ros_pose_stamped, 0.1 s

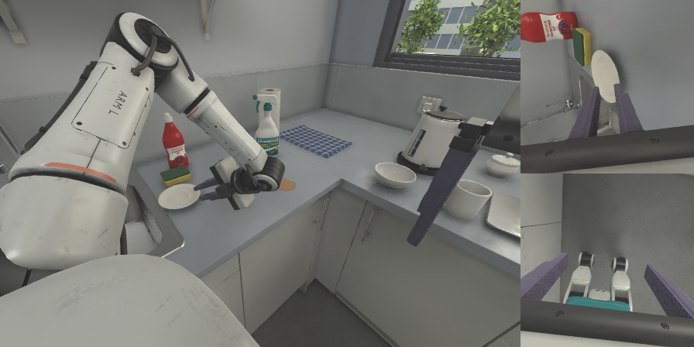R 373 7 271, 0 0 -100, 0 -100 0, 128. L 317 557 70, -29 80 -52, 18 -49 -85, 24. Camera 127 68 460, 54 64 -55, 76 -65 0
right_pose: {position: {x: 0.3726, y: 0.0072, z: 0.2713}, orientation: {x: -1.000, y: 0.000, z: 0.000, w: 0.000}}
right_gripper: {position: 0.1280}
left_pose: {position: {x: 0.3168, y: 0.5568, z: 0.0705}, orientation: {x: -0.860, y: -0.151, z: 0.084, w: 0.480}}
left_gripper: {position: 0.0239}

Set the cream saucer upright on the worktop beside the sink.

left_pose: {position: {x: 0.3142, y: 0.5616, z: 0.0615}, orientation: {x: -0.861, y: -0.151, z: 0.084, w: 0.479}}
